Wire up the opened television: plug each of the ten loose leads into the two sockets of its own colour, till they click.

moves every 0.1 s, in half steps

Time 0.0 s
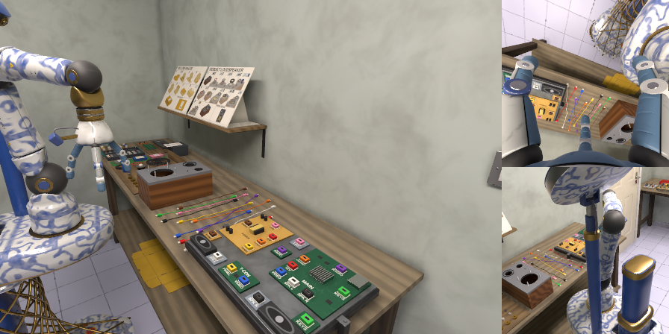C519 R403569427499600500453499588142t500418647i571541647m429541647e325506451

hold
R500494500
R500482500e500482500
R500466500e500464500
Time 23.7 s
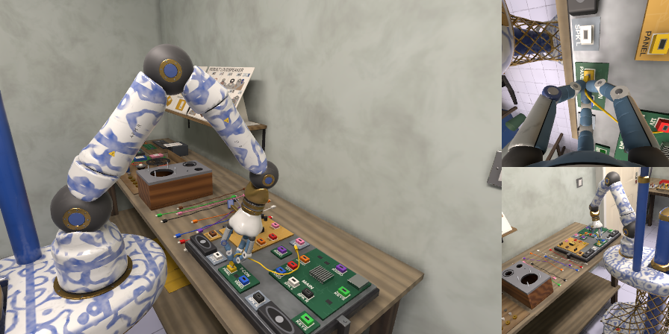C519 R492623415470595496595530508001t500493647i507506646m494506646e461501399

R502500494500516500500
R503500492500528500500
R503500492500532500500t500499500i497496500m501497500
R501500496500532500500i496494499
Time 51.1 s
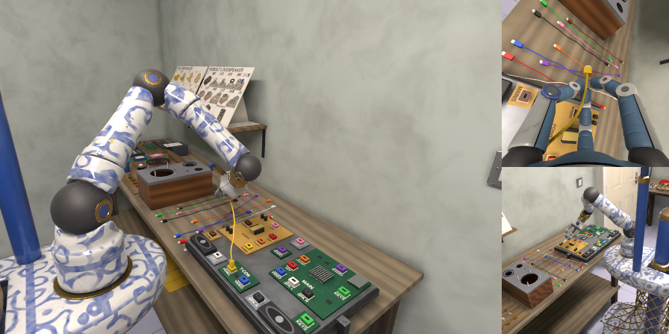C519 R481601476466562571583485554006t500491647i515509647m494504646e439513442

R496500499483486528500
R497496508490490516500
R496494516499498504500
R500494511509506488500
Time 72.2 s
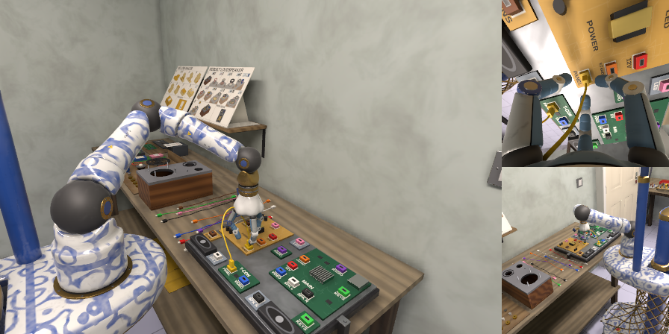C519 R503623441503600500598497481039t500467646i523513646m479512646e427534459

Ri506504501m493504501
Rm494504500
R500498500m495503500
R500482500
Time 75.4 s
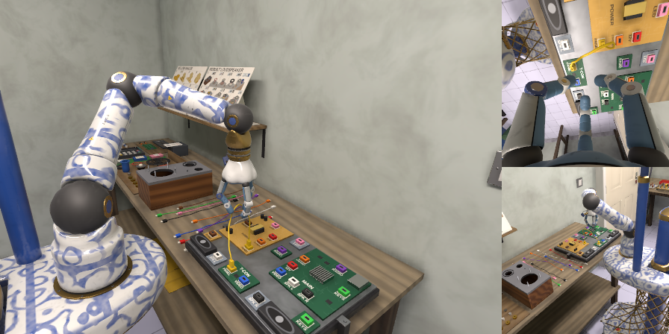C519 R496592425503600501600497499033t500475647i521512647m478512646e418515448

R488510481498436499500e494472475
R490510481497430501500
R492510482497430501500
R492512482498430499500
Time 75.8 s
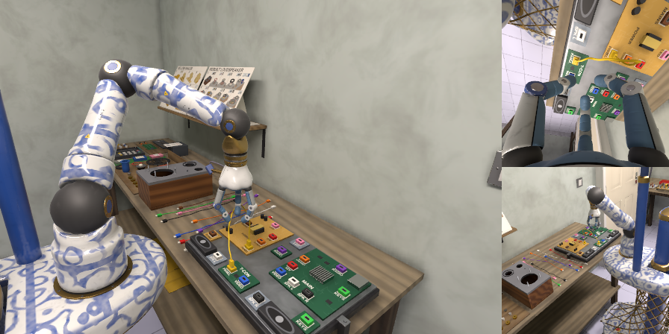C519 R493594421502600501587498550033t500475647i521512647m478512646e417507441

R491514484498430499500e503470463
R492514487497430501500e506474466
R494516487497430501500e509474463
R496518488498430499500e511474459
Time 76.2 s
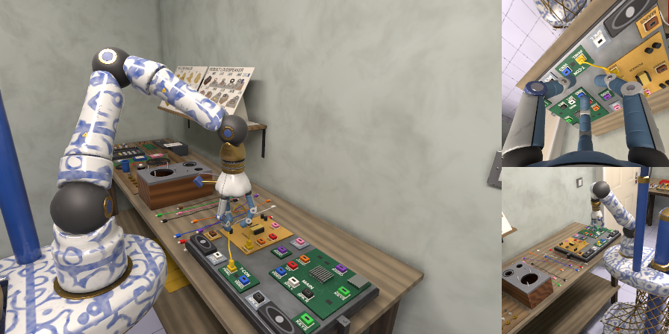C519 R492598418501600501549499587033t500475647i521512647m478512646e419501432

R495518490498430499500e512474460
R496518492499430502500e516478461
R498520493499432502500e519482464
R498524495500438500500e519486471
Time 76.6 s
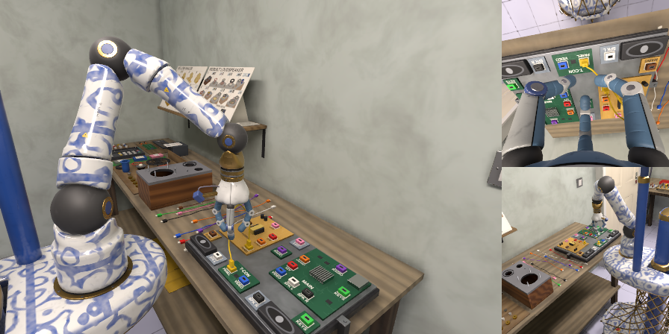C519 R491602417500600500504500600033t500475647i521512647m478512646e423496423

R497528497500446500500
R498542499500466500500
R500552500500484500500
R500550500
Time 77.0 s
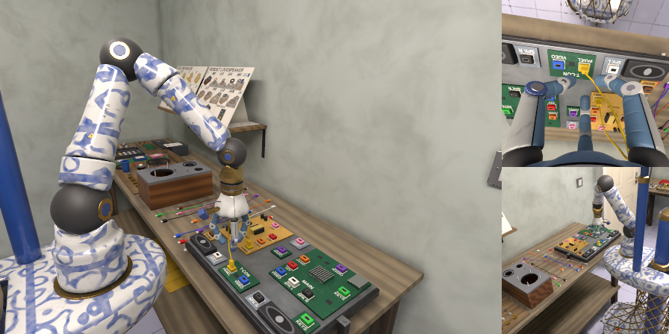C519 R491613416499600500476500597033t500475647i521512647m478512646e429496422

R500538500
R500520500
hold
hold
hold
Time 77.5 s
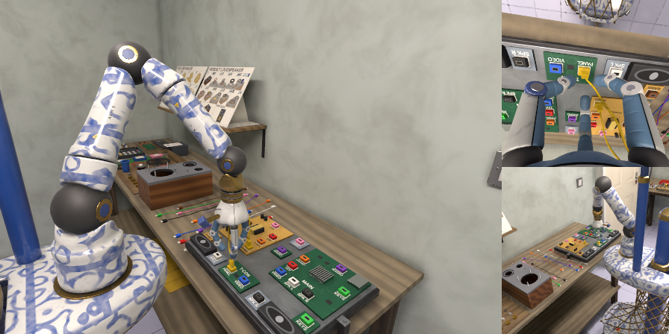C519 R490616416500600500476500597033t500475647i521512647m478512646e432498425

R501514498
R501528498e517514517
R501530498
R500522500
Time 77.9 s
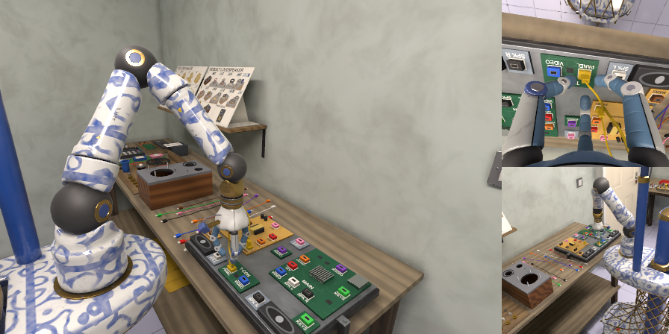C519 R491621416499600500476500597033t500475647i521512647m478512646e435500427

R500510500
hold
R500500500
hold
Rt500508501i494497500m505497501
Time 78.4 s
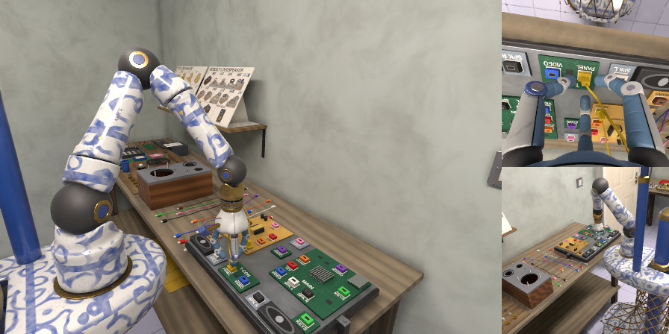C519 R491623416500600500476500597033t500475647i521512647m478512646e436501428

Rt500506502i495497501
Rt500508501i495497501m505497501
Rt500508499i495497501m505497501
Ri494497499m505497500
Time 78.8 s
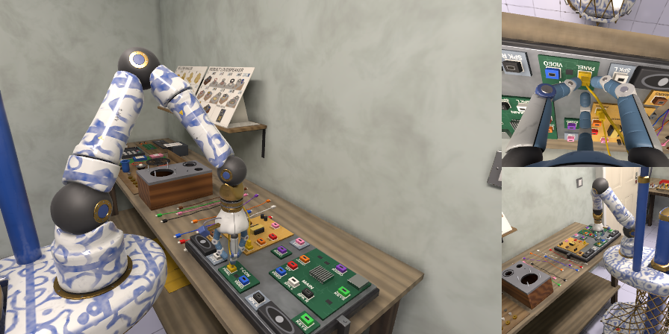C519 R491623416500600500476500597017t500486648i515509648m484509648e436501427

Ri493496499m506497500
Ri492496497m507496498
Ri493496498m508496498
hold
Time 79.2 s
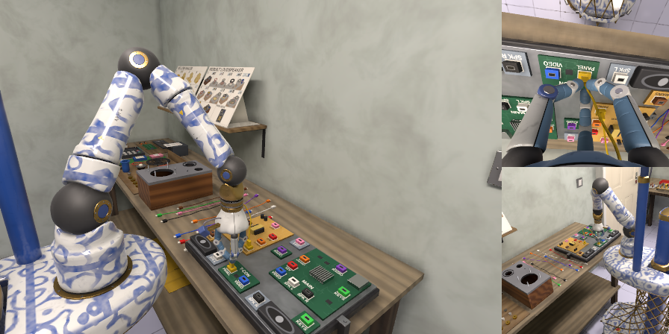C519 R491623416500600500476500597004t500488647i508505647m492505647e436501428

hold
hold
hold
hold
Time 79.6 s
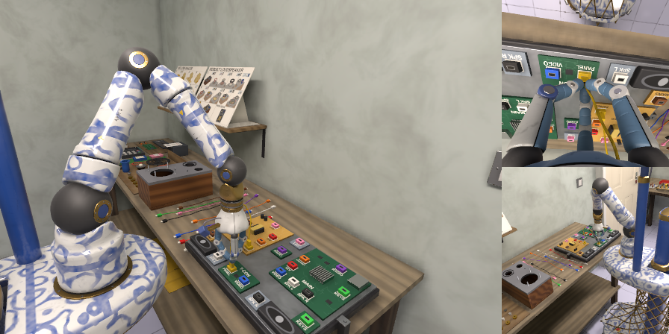C519 R491623416500600500476500597004t500488647i508504647m492504647e436501427

hold
hold
R500502500
R500504500
R500506500
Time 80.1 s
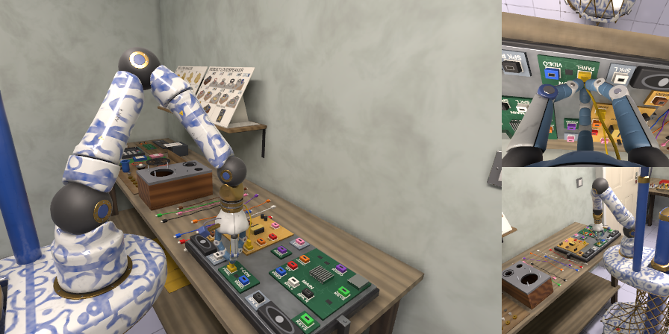C519 R491623416500600500476500597003t500488647i508504647m492504647e436501428

R500508500
R501510498
R501514498i495499498
R503516499i493500498
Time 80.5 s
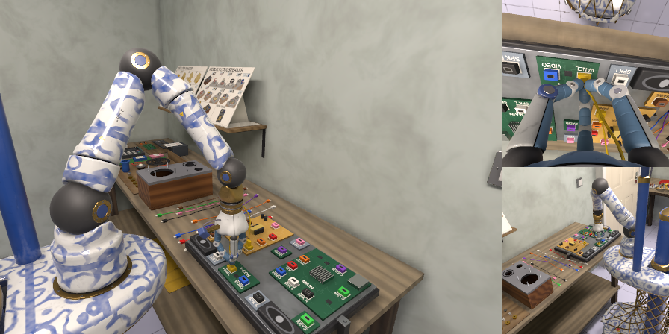C519 R490624416500600500476500597002t500488647i507503645m493503646e437501428

R503520499i491500498
R502522501t500501499i490501498
R502522501i490501499
Ri489502500
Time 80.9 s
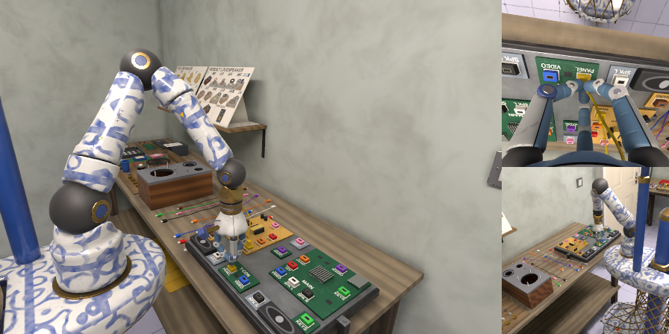C519 R490624416499600500476499597001t500488646i506502644m492502646e438501428

Ri489502499m504501499
Rt500501501i490504500m507502499
hold
hold
R504516499t500499500i503502501m504501499
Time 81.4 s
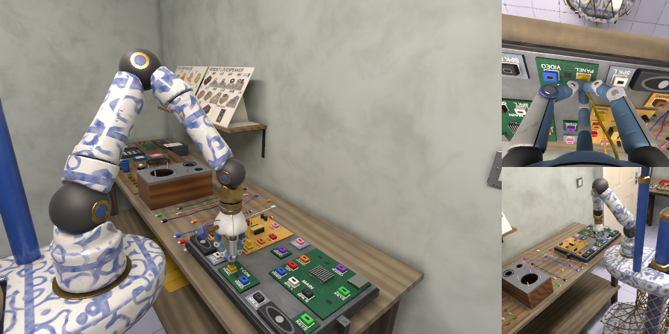C519 R490624416499600500476499597000t500489647i504502645m491503646e437501428

R502510501t500498500i505503501
R500504500t500497499
R496498499i504504501
R496496499t500498500
